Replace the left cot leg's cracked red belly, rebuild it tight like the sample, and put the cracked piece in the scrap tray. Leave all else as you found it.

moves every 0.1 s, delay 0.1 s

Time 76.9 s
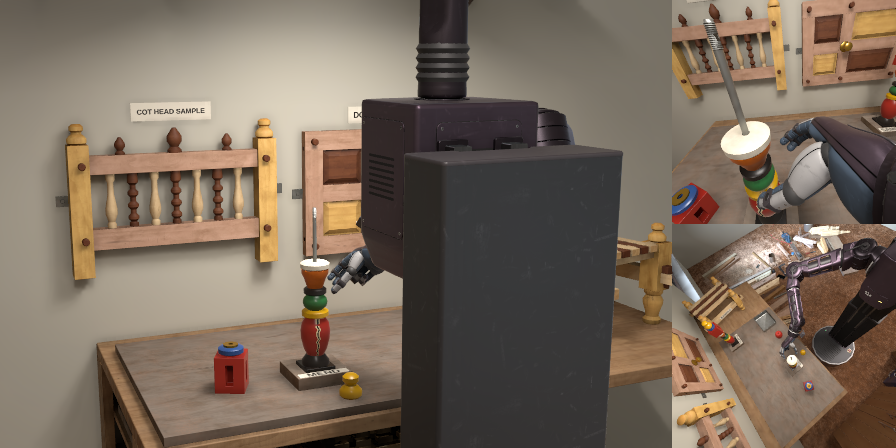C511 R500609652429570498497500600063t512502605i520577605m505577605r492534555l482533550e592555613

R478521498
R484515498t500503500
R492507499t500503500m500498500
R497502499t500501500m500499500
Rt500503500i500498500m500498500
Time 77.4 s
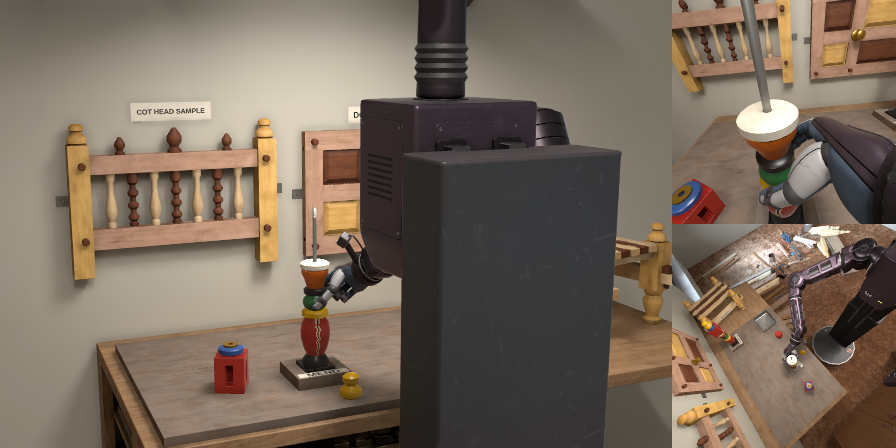C511 R493615652429570498497500600055t512506605i520573605m505573605r492534555l482533550e585560613

Ri500496500m500495500
Rt500510500i500488500m500488500
Rt500510500i500489500m500493500
Rt500509500i500495500m500495500
Rt501502499i500499499m500499499
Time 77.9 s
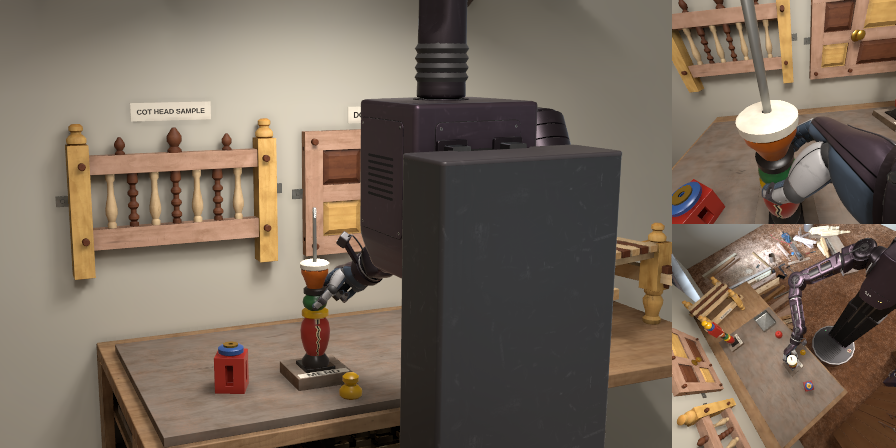C511 R493615652429570498497500600042t512511605i520566606m505565606r492534555l482533550e585560613

Rt501506499i499497499m500496499r500500499l500500499
Rt501510498i499495499m500495498r500500498l501500498
Rt501510499
Rt501511499i500493500m500494499r500500498l501500498
Rr500500498l500500498
Rr500500498l500500498
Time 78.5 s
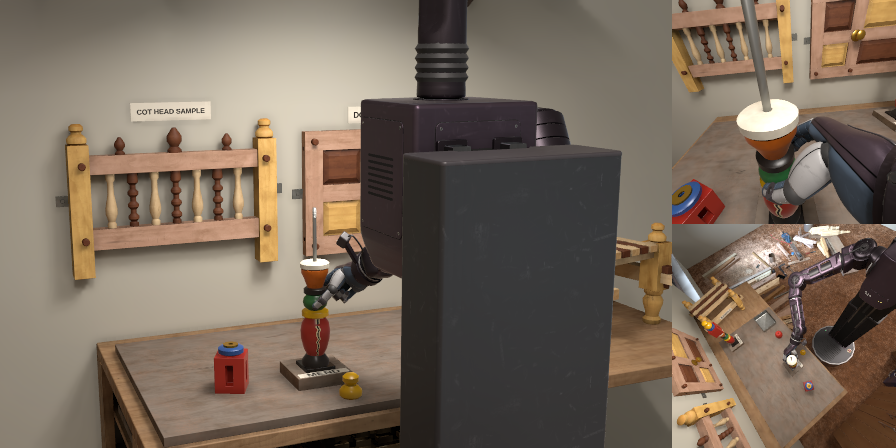C511 R493615652429570498497500600041t513511604i520565606m505564605r492534552l483533547e585560613

Ri499494499r500500498l500500498
R499495498
R499488498r499500498l500500498
R500477498e504482506
R500466498
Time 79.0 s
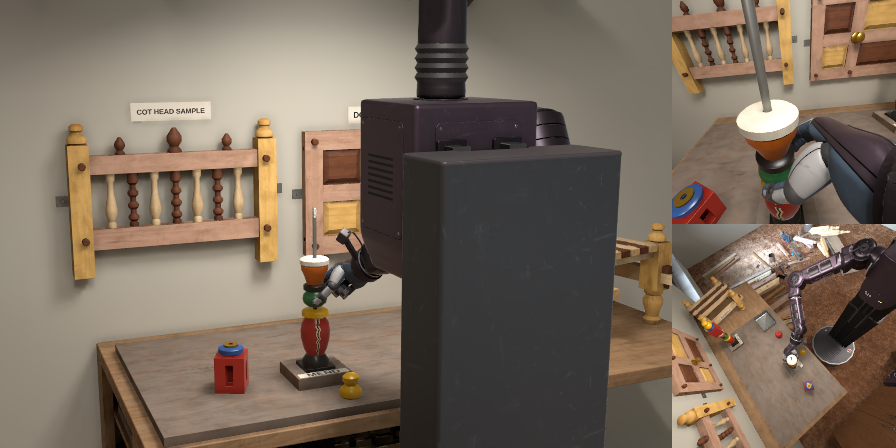C511 R493611652429570498497500600041t512511604i520565605m505564605r492534549l482533544e586557614

R500454499r500501498l500501499
R499446498
R499441498e507462506
R499439498e506459505
R500440499
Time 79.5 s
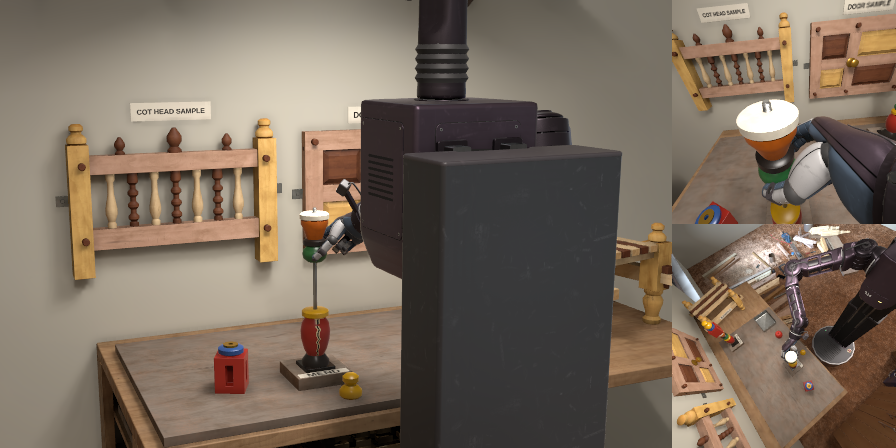C511 R493586652429570498497500600041t512511604i520565605m505564605r492535547l482534543e589541617

R500442498
R499446498
R499455498
R497467496e500479499
R495478493
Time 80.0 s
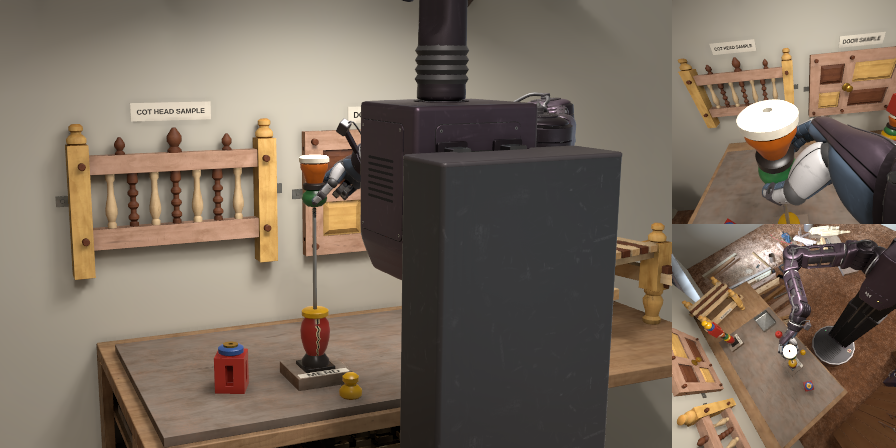C511 R493562652429571498497500600041t512511604i520565605m505564605r492535547l482534543e591527617

R490490488500501500500
R484501482
R477511475500502500500
R472520469500503500500
R469528465500503500500e467518507
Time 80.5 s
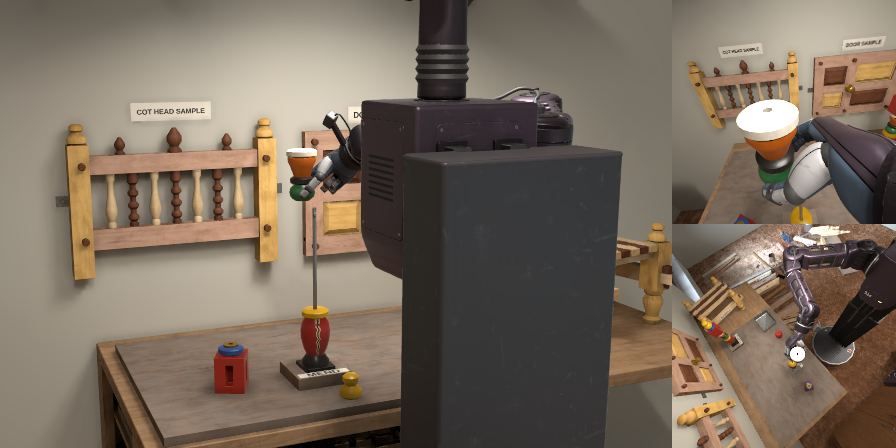C511 R485564643429571500500500600041t512511604i520565605m505564605r492535547l482534543e583528619

R470535465501503500500
R471541467e462527502
R473545469500501500500e463531499
R474545471e465532496
R475546471500501500500e466534493
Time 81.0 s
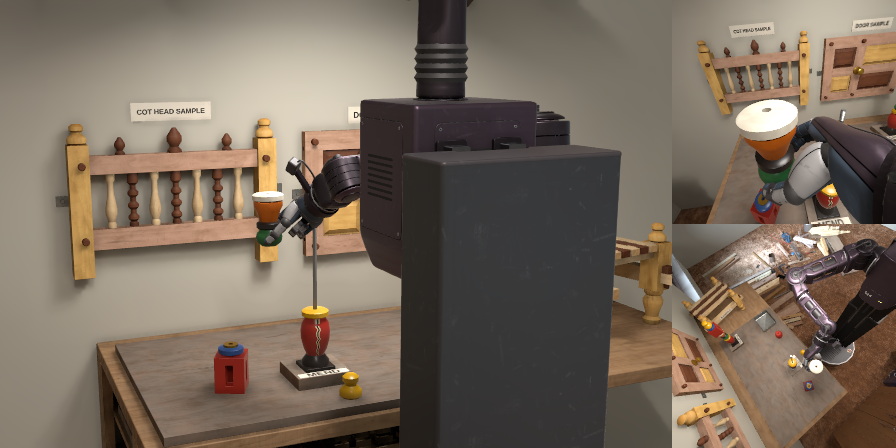C511 R471584628429571502503500600041t512511605i520565605m505564605r492535547l482534543e565542620

R475546472e466534490
R475546471e467534487
R475545471e468536483
R475545471e473547476
R475546471500501500500e477556468
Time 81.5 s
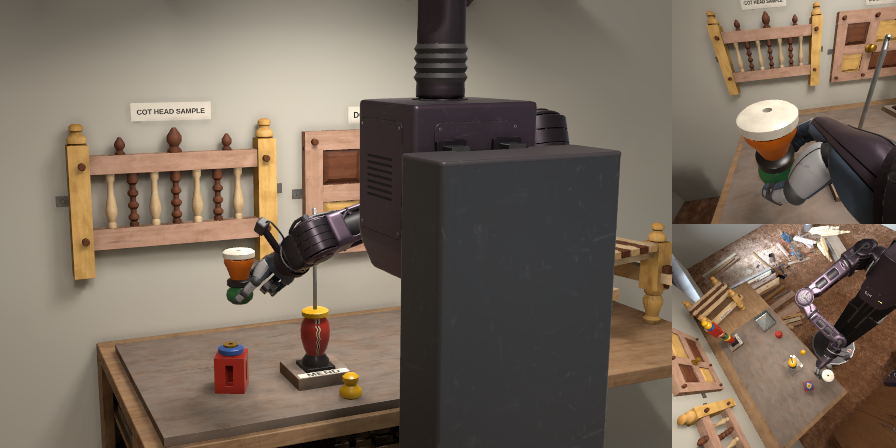C511 R459606615429571503504500600041t512511605i520565605m505564605r492535547l482534543e550560613

R475546471e481559461
R477547474500501500500e483553458
R480548478e486545457
R487549484e489536461
R493551490e491527467
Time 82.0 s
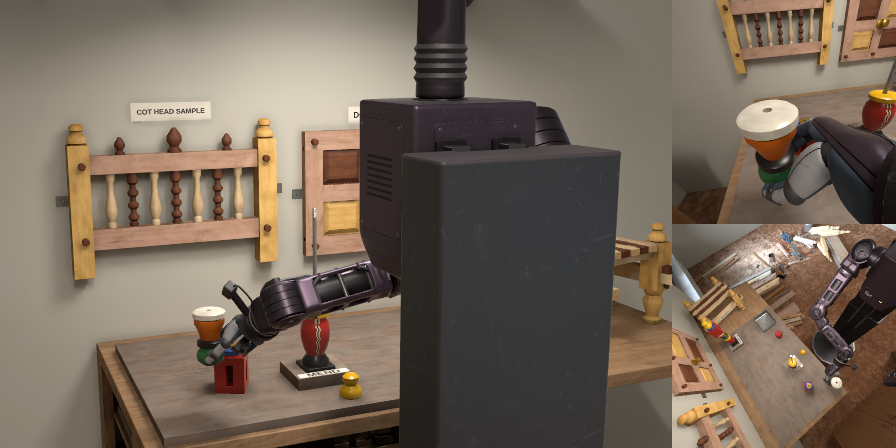C511 R448630603429571503505500600041t512511605i520565605m505564605r492535547l482534543e542584593

R498548496e492519473
R500540499e494516475
R501530500e496513479
R501522500e497510483
R501513500t500506500i500497500m500497500r500501500e498506490
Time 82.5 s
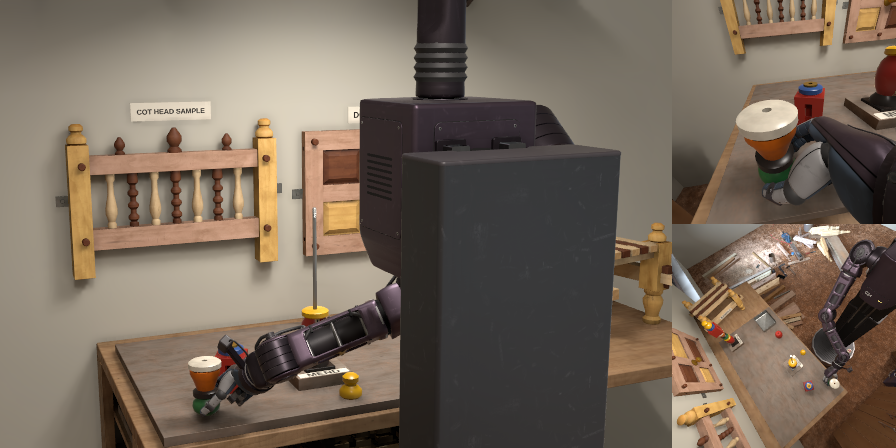C511 R448648602429571503505500600041t512511605i520565605m505564605r492535547l482534543e539592581

Rt500501500i500500501m500499500r500500499
R500501500t500498500i500502500m500502500r500499500
R500500500t500496500i500504500m500504500r500499500
Rt500494499i500508499m500509499r500500501l500500501
Rt500495500i500506500m500510500r500500503l501498502
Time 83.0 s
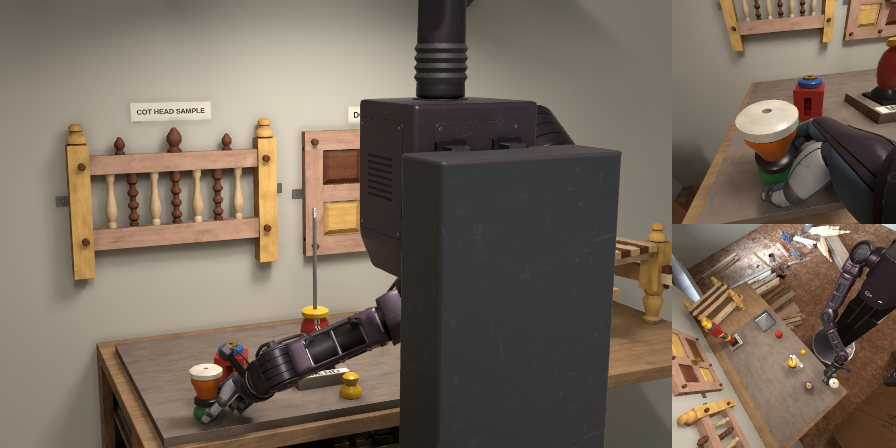C511 R448650602429571503505500600050t512506604i520570606m505569606r492534548l482534543e539592580

Rt500499500m500505500r500499506l500499504
hold
Rm500499500l500500502
Rr500500502l501500501
Rl501500501
Rl500500501
Rr500500501l500500501
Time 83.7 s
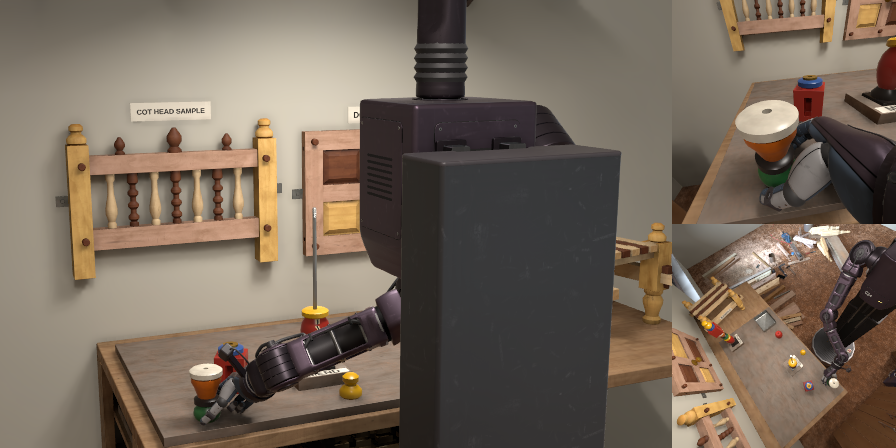C511 R448650602429571504505500600056t512505604i520573606m505573606r492533555l482532549e539592580

Rl500500501
Rl500500501
Rl500500501
R500500500
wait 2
R506494500t500497500i500503500m500503500
R513487499
R524479501
R533474503
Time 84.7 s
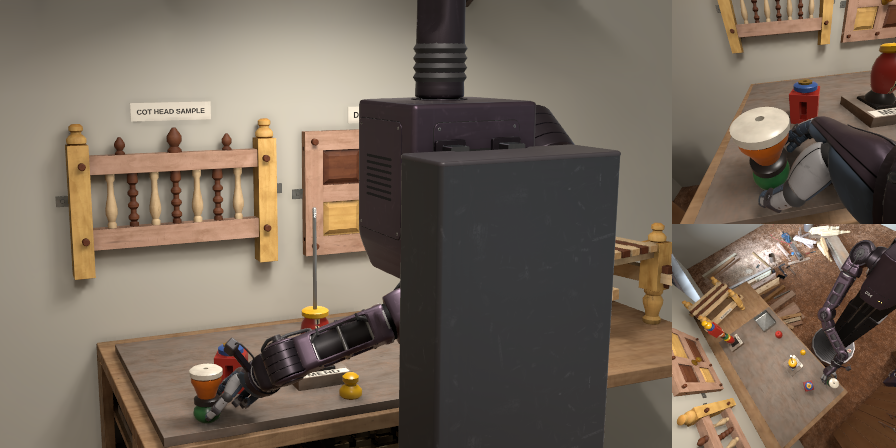C511 R452646602429571504505500600061t512503604i520576606m505576606r492533555l482532550e545593584

R542475510e546496526
R546478515t501494500i500506500m500506500e548492526
R548483521e549488523
R547486524e549486519
R547488526500499500500e549483517
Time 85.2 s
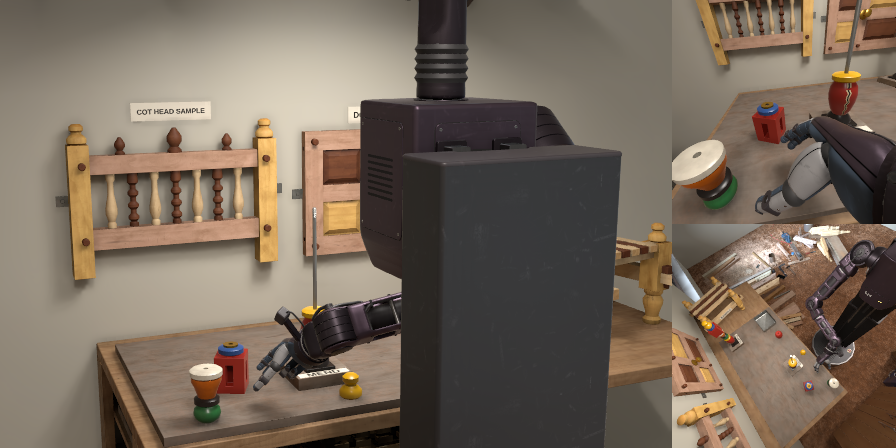C511 R475635611429571504505500600072t513497604i520582606m505582606r492533555l482532550e569589595

R547488526e548480515
R546487527500498500500e547478512
R546487528500498500500e546475510
R542486531500498500500e541474508
R538485535500498500500e535471508
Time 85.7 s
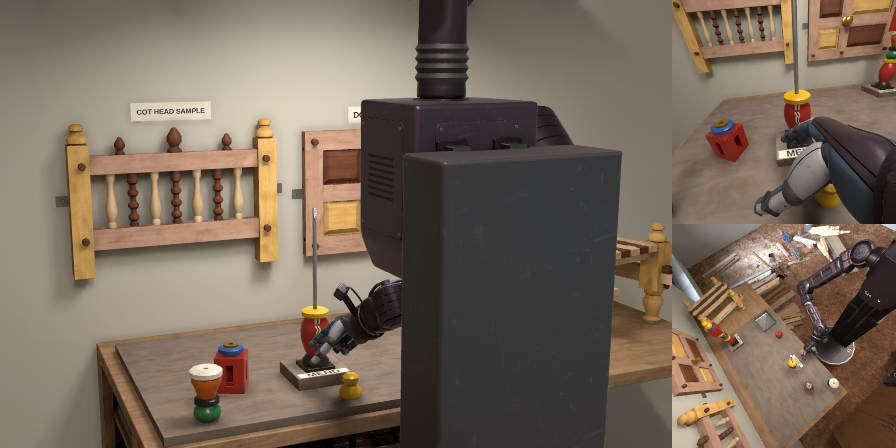C511 R498629625429571502503500600073t513497604i520582606m505582606r492533555l482532550e591577601

R527484541500498500500e524472510
R518483547500497500500e514473512
R506482548500497500500e501476514
R498483545e492479515
R494487534501498500500
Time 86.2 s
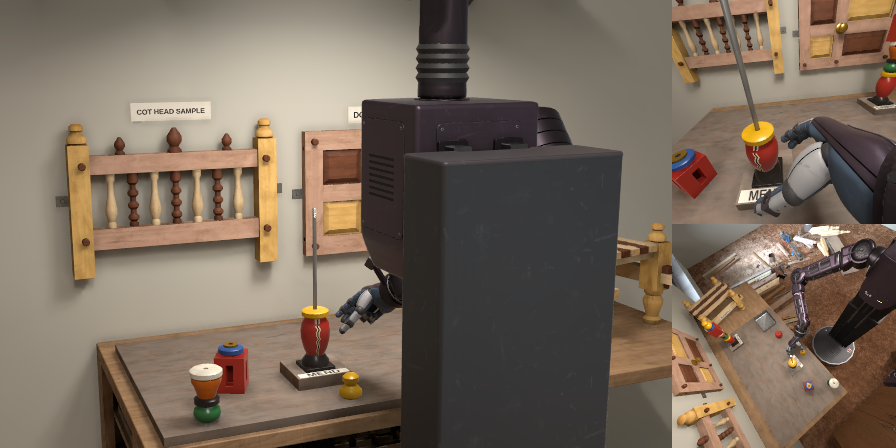C511 R505621647429570498498501600073t513497604i520582606m505582606r492533555l482532550e597565607

R494492523
R496496511
hold
hold
hold
hold
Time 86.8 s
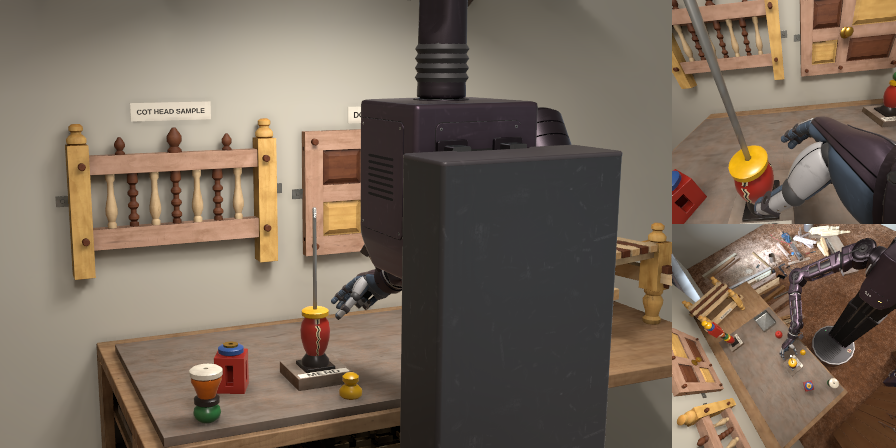C511 R504619653429570498497500600073t513497604i520582606m505582606r492533555l482532550e594563610

R499499498
hold
hold
R500500498
hold
hold
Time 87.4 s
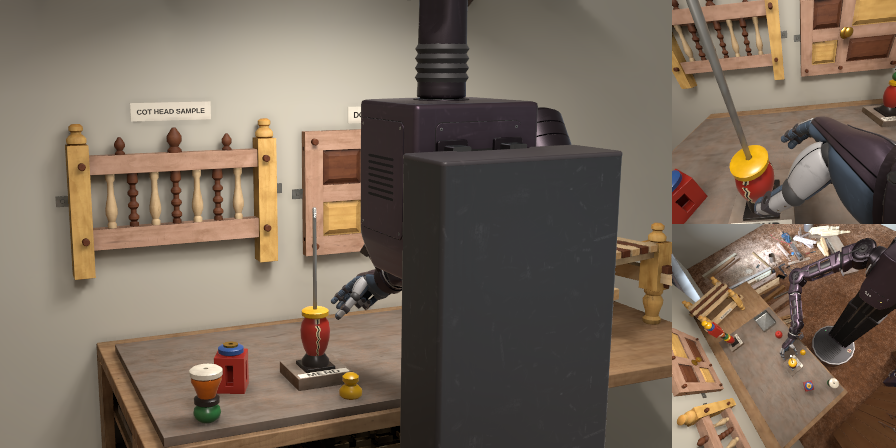C511 R504619653429570498497500600073t513497604i520582606m505582606r492533555l482532550e594563609

R499499499
R496502499
R491507499
R484515498
R477521498
R476522498t500504500i500497500m500496500
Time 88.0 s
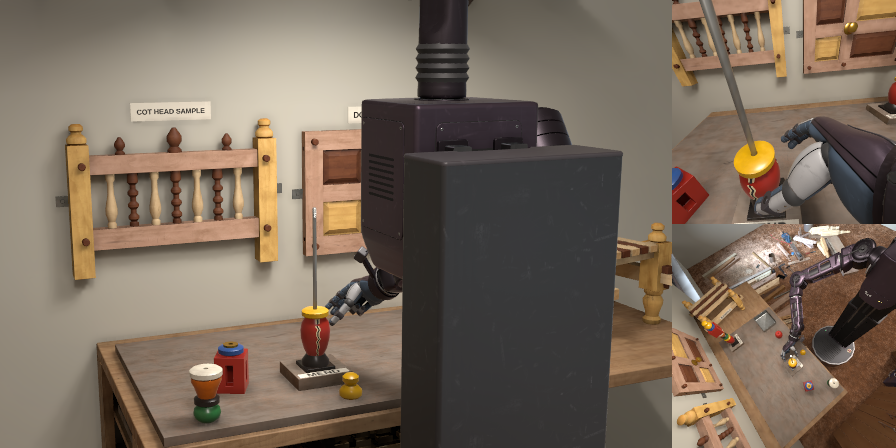C511 R499624653429570498497500600073t513497604i520582606m505582606r492533555l482532550e588567609

R481518498
R488511498i500497500
Rt500504501i499500500
Rt499500500i500499500
hold
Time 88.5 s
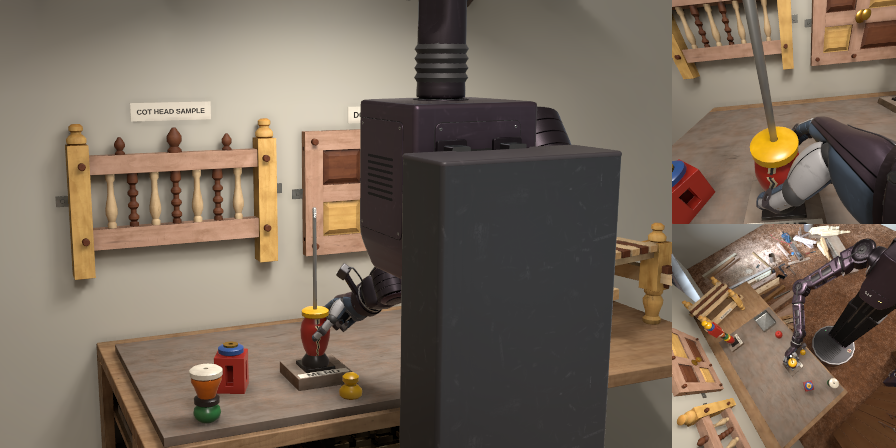C511 R493630652429570498497500600064t513502605i520579606m505578606r492533555l482532550e582572608

Rt500510500i500490500m500488500
Rt500511500
Rt500510500i500491500m500494500
Rt500501500i500503500m500500499
Rt500505500i500501500m500497499r500501499l500501499
Rt501511500i499498500m500495499r500500497l501500498
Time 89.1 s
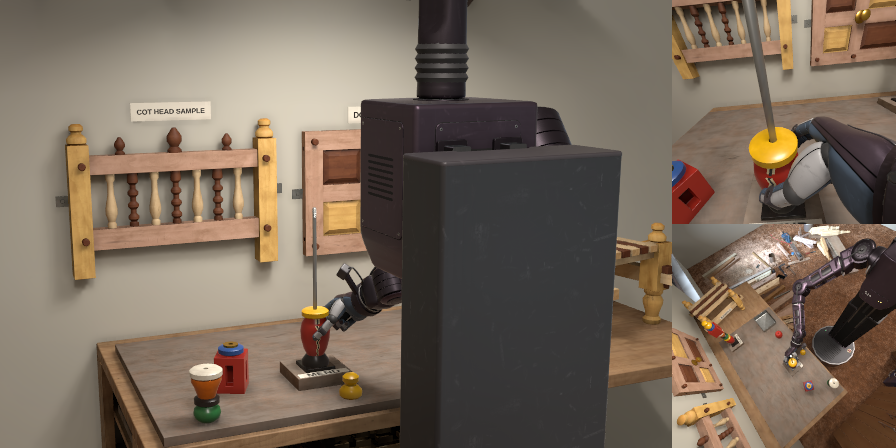C511 R493630652429570498497500600054t513506605i520573606m505572605r492534555l482533549e582572608

Rm500494499l501501498
Rt500511499i500496500m500493499r500500498l501500498
Rt500510499r500500498l500500498
Rr500500498l500500498
Rr500500498l500500498
R499498499r500500498
R499492499r500500498l500501498
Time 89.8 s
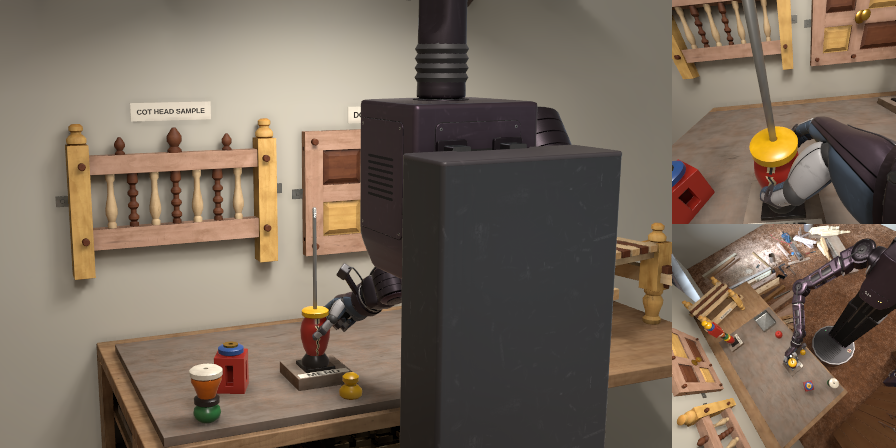C511 R493630652429570498497500600052t513507605i520573606m505572605r492533550l482533545e582572608

R499483499e504486507
R500470499
R500459499r500501499l500501499
R500448499
R499441498e511462513
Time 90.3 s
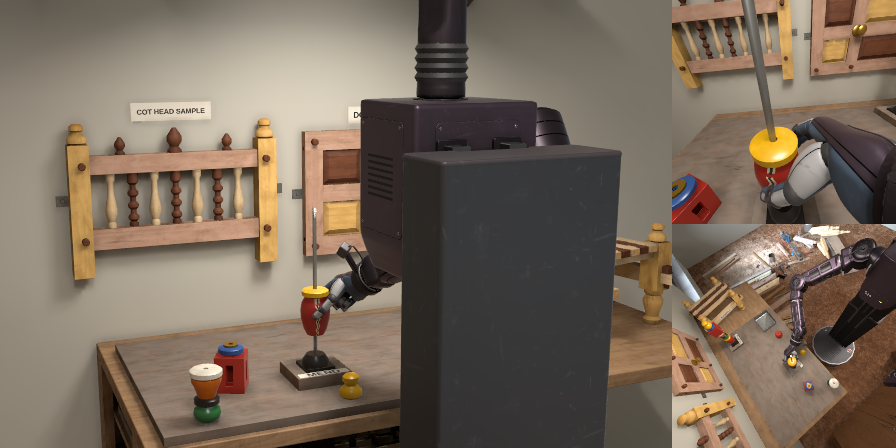C511 R493614653429570498497500600052t512507605i520573606m505572605r492534548l482535543e586562612

R499439498
R499439499r499501499
R499439499
R499437498e506460506
R500438498
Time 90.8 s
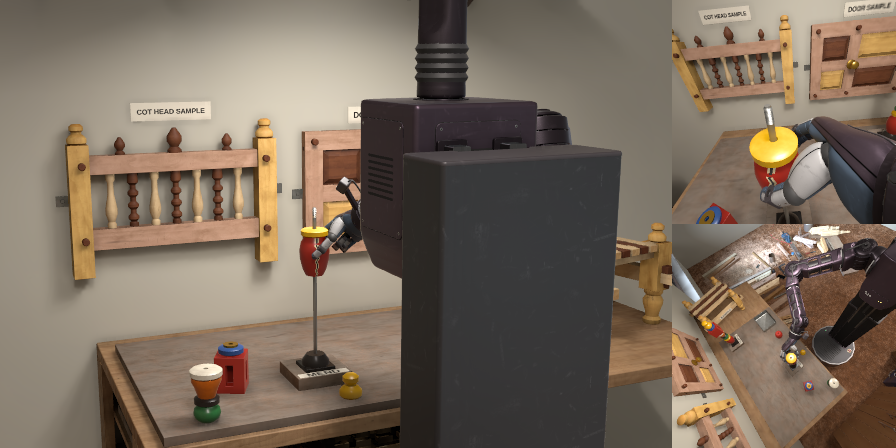C511 R493585652429571498497500600052t512507605i520573606m505572605r491535547l482535543e590544617

R499438498
R499442498
R499445499
R499455498e501473499
R499466497
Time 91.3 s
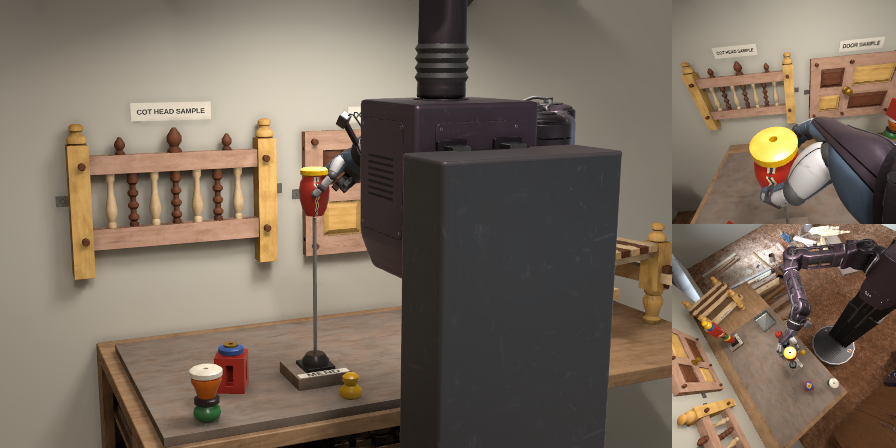C511 R493557652429571498497500600052t512507605i520573606m505572605r491535547l482535543e592528617

R499481493
R498493488
R497507481
R497518474
R495530468
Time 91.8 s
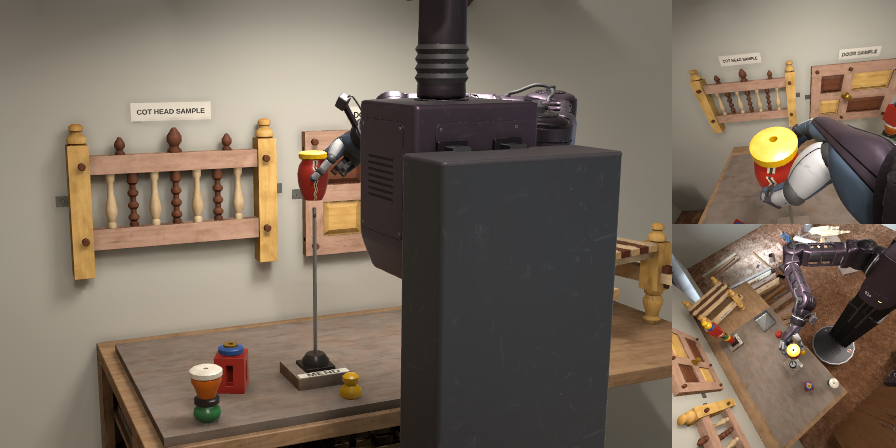C511 R492556646429571498497500600052t512507605i520573606m505572605r491535547l482535543e592527617

R494540466
R492549468e490529502
R491553472e489532501
R491555476e488533500
R491556478
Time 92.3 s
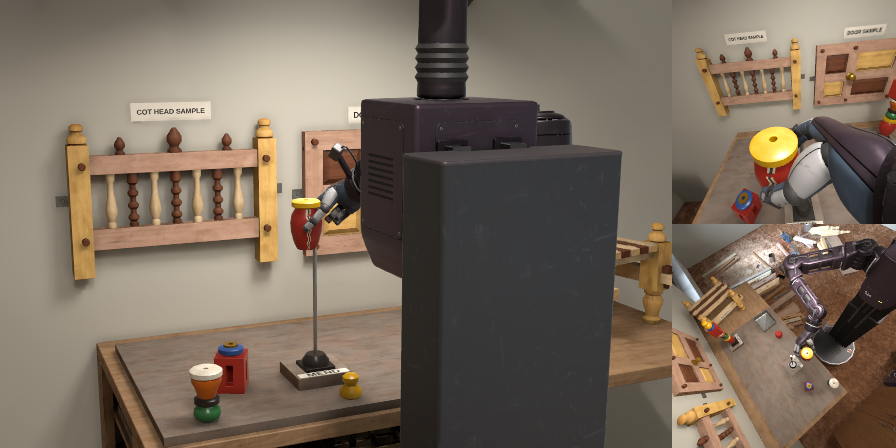C511 R489579632429570498497500600052t512507605i520573606m505572605r491535547l482535543e587541618

R491556480
R491556480
R491556480e486538491
R491556480e485536489
R491556480e485535487
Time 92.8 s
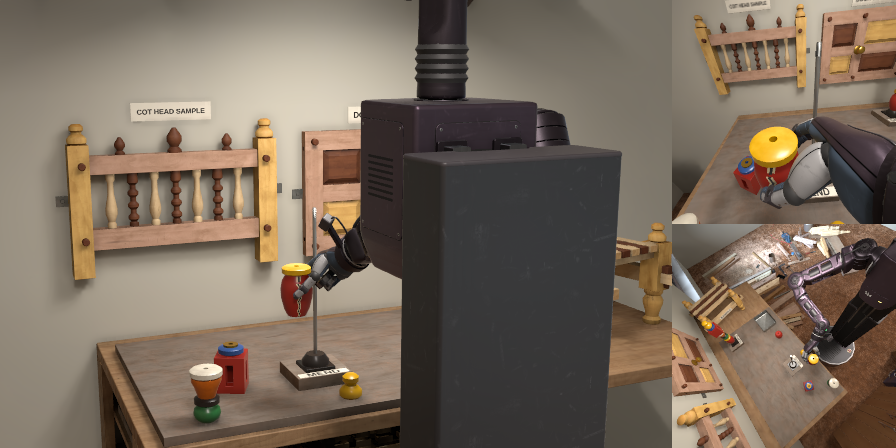C511 R485607623429570498497500600052t512507605i520573606m505572605r491535547l482535543e580561614

R492557481e486537484
R494556485
R496553490e493537477
R498545495e497533477
R500537497e500528478
